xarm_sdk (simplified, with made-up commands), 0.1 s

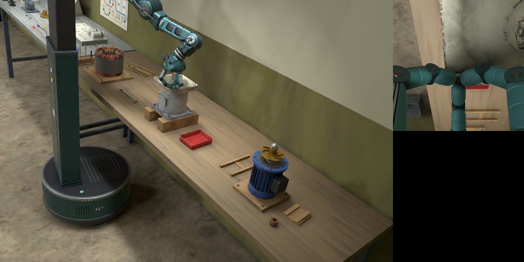R 284 -456 227, 1 0 -100, 94 -34 0, 8, tips 0 -13 136, 10 6 136, -10 6 136. Base. Camera -478 -1921 986, 46 73 -51, 88 -46 13
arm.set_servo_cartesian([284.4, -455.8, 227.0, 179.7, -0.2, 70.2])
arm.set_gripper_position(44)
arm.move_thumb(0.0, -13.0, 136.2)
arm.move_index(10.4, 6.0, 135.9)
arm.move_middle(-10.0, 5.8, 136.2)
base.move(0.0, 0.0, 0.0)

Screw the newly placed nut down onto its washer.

arm.set_servo_cartesian([284.2, -455.0, 226.8, 179.7, -0.2, 72.7])
arm.set_gripper_position(0)
arm.move_thumb(0.0, -8.9, 134.2)
arm.move_index(5.4, 3.0, 132.9)
arm.move_middle(-5.0, 2.7, 133.2)
